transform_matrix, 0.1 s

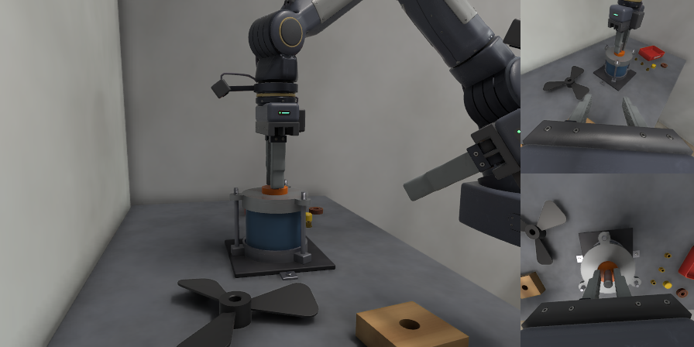R 510 -280 130, 1 0 -100, -25 -97 0, 23. L 443 -35 157, 35 -77 -53, -91 -41 0, 56. Base. Camera 790 266 235, -42 -90 -15, -91 42 -1
right matrix: 0.968 -0.250 0.013 0.510 -0.250 -0.968 0.001 -0.280 0.012 -0.004 -1.000 0.130; gripper: 0.023
left matrix: 0.218 -0.911 0.350 0.443 -0.484 -0.412 -0.772 -0.035 0.848 -0.001 -0.530 0.157; gripper: 0.056
base: 0.000 0.000 0.000

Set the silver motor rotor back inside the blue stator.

right matrix: 0.968 -0.250 0.013 0.510 -0.250 -0.968 0.001 -0.280 0.012 -0.004 -1.000 0.138
left matrix: 0.217 -0.911 0.350 0.443 -0.484 -0.412 -0.772 -0.035 0.848 -0.001 -0.530 0.157
